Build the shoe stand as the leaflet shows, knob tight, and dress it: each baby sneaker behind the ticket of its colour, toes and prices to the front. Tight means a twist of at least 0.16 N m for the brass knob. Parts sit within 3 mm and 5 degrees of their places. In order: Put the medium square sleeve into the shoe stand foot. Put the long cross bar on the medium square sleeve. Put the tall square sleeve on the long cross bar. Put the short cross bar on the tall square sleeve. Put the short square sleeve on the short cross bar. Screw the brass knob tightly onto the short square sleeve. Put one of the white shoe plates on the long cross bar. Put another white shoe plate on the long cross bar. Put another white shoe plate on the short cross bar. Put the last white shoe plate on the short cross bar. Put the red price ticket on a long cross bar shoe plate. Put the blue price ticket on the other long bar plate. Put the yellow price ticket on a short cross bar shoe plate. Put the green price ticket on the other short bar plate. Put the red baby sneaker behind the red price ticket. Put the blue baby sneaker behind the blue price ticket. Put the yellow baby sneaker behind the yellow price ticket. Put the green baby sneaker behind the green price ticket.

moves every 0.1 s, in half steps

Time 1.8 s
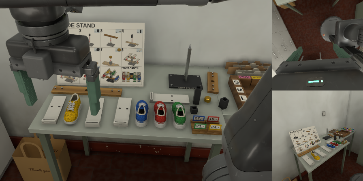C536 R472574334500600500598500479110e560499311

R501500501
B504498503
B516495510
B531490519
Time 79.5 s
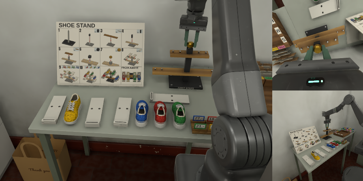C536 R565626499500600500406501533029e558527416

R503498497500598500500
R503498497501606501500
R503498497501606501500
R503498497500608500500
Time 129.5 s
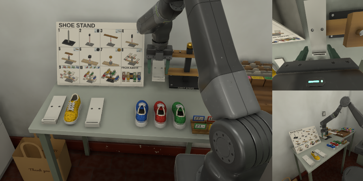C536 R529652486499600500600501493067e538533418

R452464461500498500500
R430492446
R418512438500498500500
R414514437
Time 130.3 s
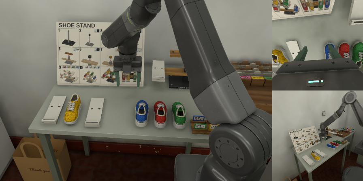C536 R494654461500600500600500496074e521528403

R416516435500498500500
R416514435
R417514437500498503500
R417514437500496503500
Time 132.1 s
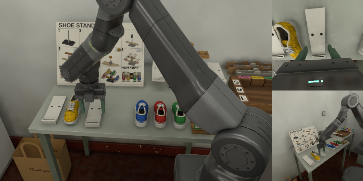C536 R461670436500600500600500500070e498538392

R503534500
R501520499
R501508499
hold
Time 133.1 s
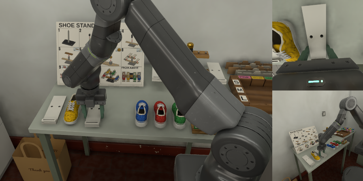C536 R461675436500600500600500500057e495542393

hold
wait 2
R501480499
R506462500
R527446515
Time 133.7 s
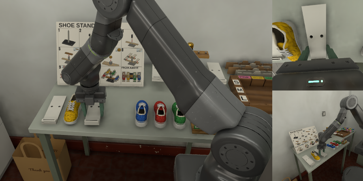C536 R462671436500600500600500500057e497539392

R552438529500502500500
R572440540
R582450546500502500500
R587456551
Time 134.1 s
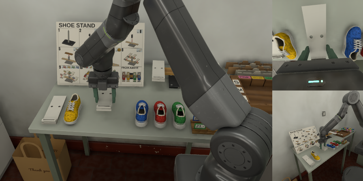C536 R476659445499600500600501499057e509530394

R587456551501502499500
R587454551
R588454549500502500500
R588456549
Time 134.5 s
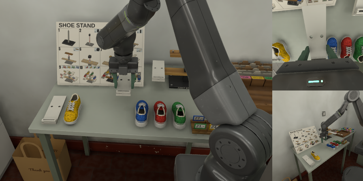C536 R495650456499600500600501497057e522524398

R585456549501502499500
R585456549501502499500
R585454549
R588454549500502500500
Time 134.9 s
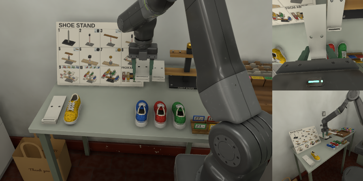C536 R514640468499600500600501496057e534521401

R587454548500504500500
R587456548
R587456548501502499500
R588456549501502499500
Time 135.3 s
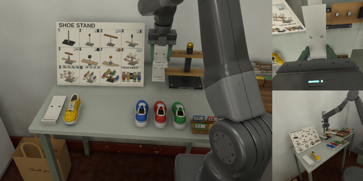C536 R533631479499600500600501494057e544519403

R584458548
R574480541500502500500
R559504533
R535518519
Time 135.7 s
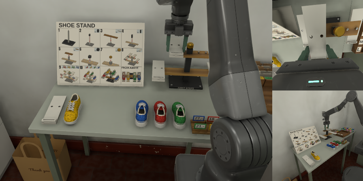C536 R549626489499600499600501493057e551522408

R512522505
R501512499
hold
hold
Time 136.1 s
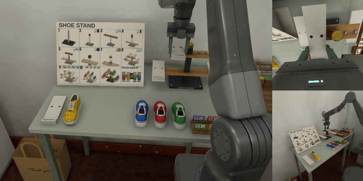C536 R550629490499600500600501493057e552523410

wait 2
R500504497501500499500
R500508497
R500510497
R500508497
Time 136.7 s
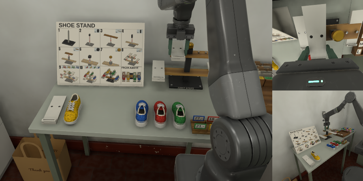C536 R550631490500600500600500493057e551523411

R500508497
R500508497
R501508499
R501504499
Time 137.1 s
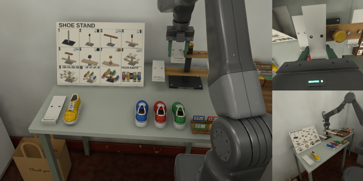C536 R550633489500600500600500493057e551524412

hold
R499498499
hold
hold
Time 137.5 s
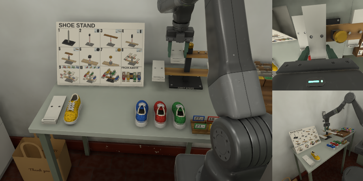C536 R550634490500600500600500493057e551524412

R501498499
hold
hold
R501498499500500500510
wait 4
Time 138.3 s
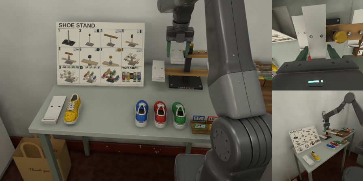C536 R550634490500600500600500493067e551524412

hold
R500490497
R500476497
R494456495
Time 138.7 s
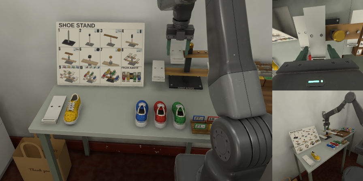C536 R550631490500600500600500493067e551523411

R484438491500500500503
R461448483
R430482473
R410510465
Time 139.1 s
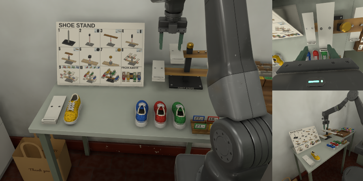C536 R538623485500600500600500493070e548519405

R405522464500498500503
R407524462
R407524462
R408524464
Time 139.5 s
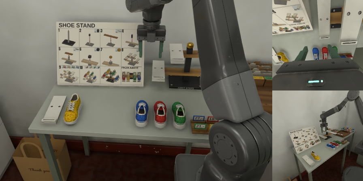C536 R517628477501600500600499494070e538520402

R408524464
R407524462499498501500
R407524462
R408524464501498501500
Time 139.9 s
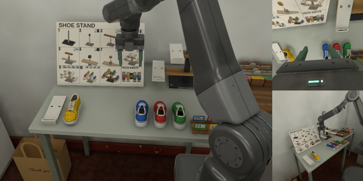C536 R496634469501600500600499494070e528523400

R408522464
R408522464
R408524464
R409524462499498501500
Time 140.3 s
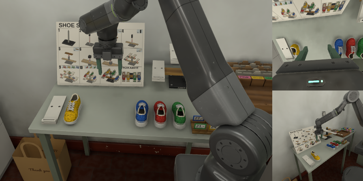C536 R476640462501600500600499495070e517527397

R408522464
R408524464
R408524464501498501500
R408522464
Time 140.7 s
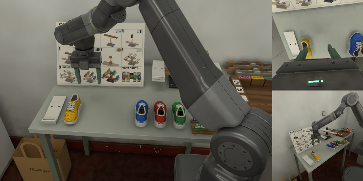C536 R455646454500600501600500497070e505534395

R407522462
R408524464499498501500
R408524464
R409524462
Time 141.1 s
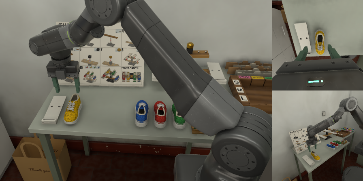C536 R434651446500600500600500497070e493543391

R411526464
R424534470501498501500
R445546479
R470546486
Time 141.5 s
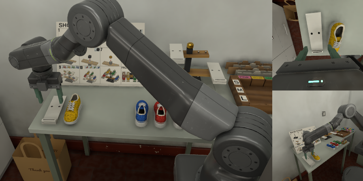C536 R419660440500600501600500498070e482555389

R488536495
R499520499
hold
hold
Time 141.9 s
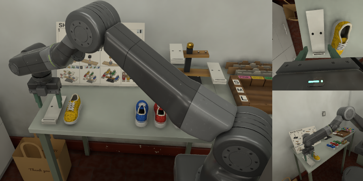C536 R418664440500600501600500498070e480558389

hold
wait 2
R503514500499500499495
R503530500
R501540501
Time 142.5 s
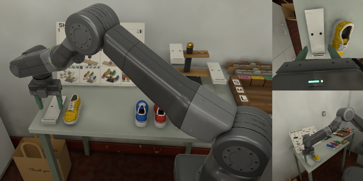C536 R418668440501600500600499498070e479561390

R501540499
R501532499
R501520499
R503508500
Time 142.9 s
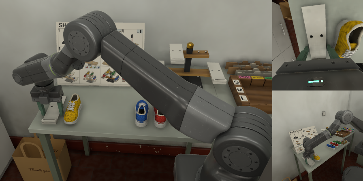C536 R418675440501600500600499498065e478565391

hold
R501498499
R501498499499498501481
hold
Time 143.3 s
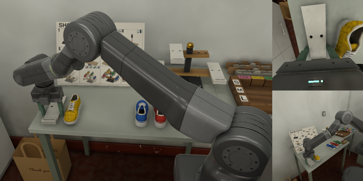C536 R418675440500600499600500499065e478565391

hold
hold
hold
hold
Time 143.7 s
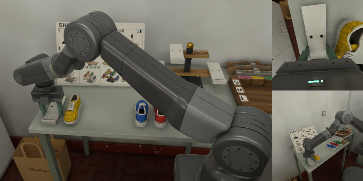C536 R418675440500600499600500499057e478565391

R501498499
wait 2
R501482499
R504460498
R514432502
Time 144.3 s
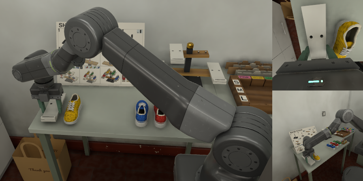C536 R419670440500600499600500499057e479563390

R529416507
R554420515
R579436521501502499500
R592452525
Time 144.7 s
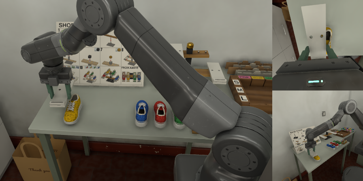C536 R432654444500600500600500498057e488548390

R599462526
R600468527
R600468527500502500500
R600468527
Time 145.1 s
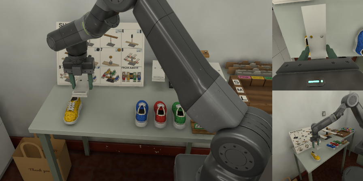C536 R454647451500600500600500497057e501536393

R600466527
R599466526
R599466526
R600468527501502499500
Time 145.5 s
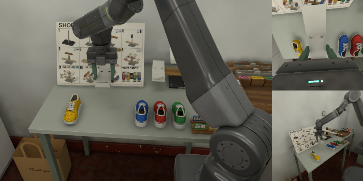C536 R473641456500600500600500497057e514527394

R600468527
R600468527
R600466527
R599466526
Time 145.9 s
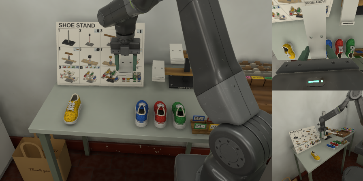C536 R497633464500600500600500496057e526520395

R599468526
R600468527501502499500
R600468527
R600468525
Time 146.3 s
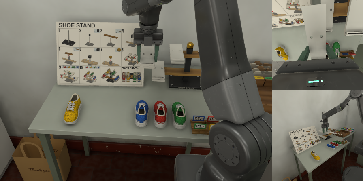C536 R519627470500600500600500496057e538516396

R600468525
R600466527500502500500
R600466527
R600468527
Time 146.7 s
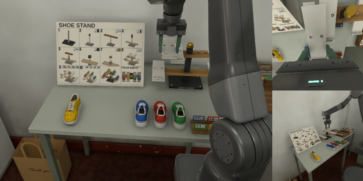C536 R541620477499600500600501495057e548514397

R599468526
R599468526501502499500
R599468526
R597476528
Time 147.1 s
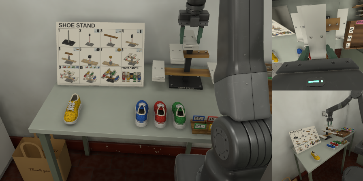C536 R563613483500600500600500494057e557514399

R594490525
R579518521
R560546515
R534562510
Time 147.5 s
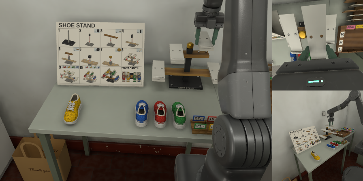C536 R578620488500600500600500494057e564518405

R514564502
R504550498
R500532497
R500514497
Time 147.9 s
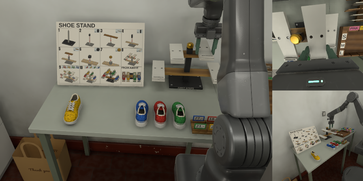C536 R579630488500600500600500494057e565521410

hold
hold
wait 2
R499502499500502500500
R497506497499502501500
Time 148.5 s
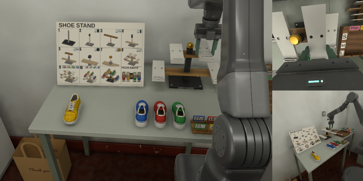C536 R579630488500600500600500493057e565522410

R497508497
R500508497
R500508497
R500506497
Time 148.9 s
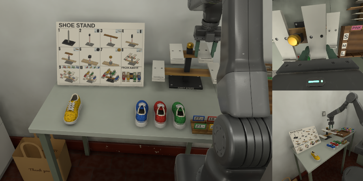C536 R579633488499600500600501493057e565523412

R500506497500502500500
R501506496
hold
hold
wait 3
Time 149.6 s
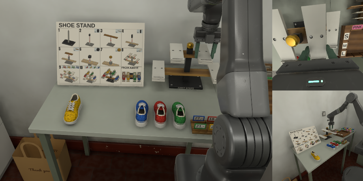C536 R579634487499600500600501492057e565523412

R500500500500500500510
R500500500500500500509
R500498497
hold
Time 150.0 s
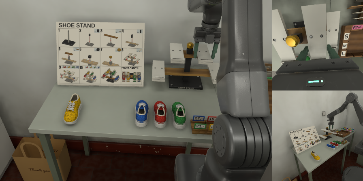C536 R579634487499600499600501492066e565523412

hold
hold
R500490500
R501476499
R500456492500504500460
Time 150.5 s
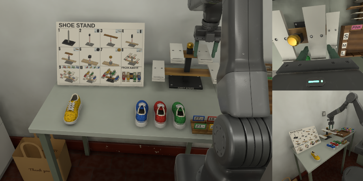C536 R579631487499600499600501492066e565522411

R499438480500512500460
R500448459500528500460
R502480433500548500500
R501506416500560500465
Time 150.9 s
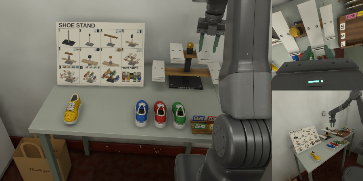C536 R579622479499600500596501471034e565515401

R501518411500564500500
R501522411500564500500
R501522414499564499500
R501522414499564499500
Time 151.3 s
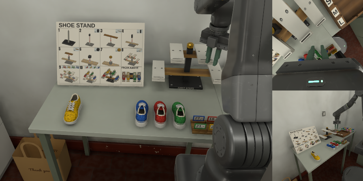C536 R580627460500600500571500429021e565509390

R501522411500564500500
R501522411500562500500
R501526411500562500500
R501536416500560500500
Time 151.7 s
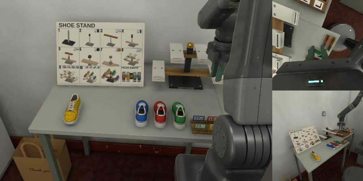C536 R580632443500600500535500406021e565505380

R500546426499554501500
R501558441499544501500
R501568457500532500500
R502572474500518500500
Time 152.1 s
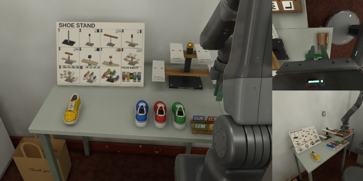C536 R580645427500600500496500400021e565506383

R500568489500508500500
R498556496
R500538497
R501520499500500500500
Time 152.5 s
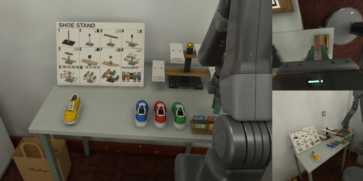C536 R580658426500600500492500400021e565513396

hold
hold
R499498499
hold
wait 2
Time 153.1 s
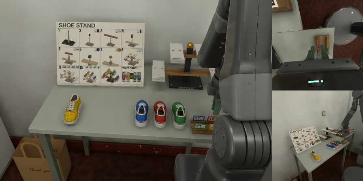C536 R580659426500600500492500400021e565513398

R500514500500500500496
R501530501
R501542501
R500542500
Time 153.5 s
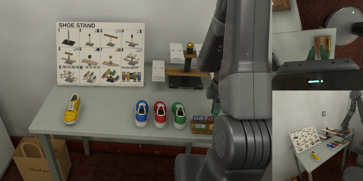C536 R580664426500600499492499400017e565517404

R500534500503500500500
R500522500
hold
R500502497
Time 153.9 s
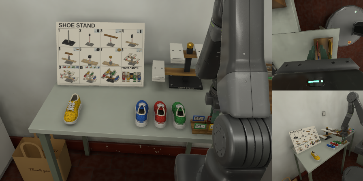C536 R580670426500600501492500400017e564521410

R500498497500500500483
hold
hold
hold
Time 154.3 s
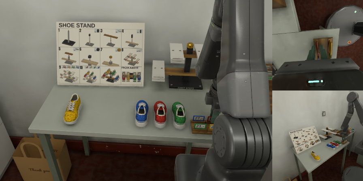C536 R580670426500600500492500400015e564521410

hold
hold
hold
hold
R499484499
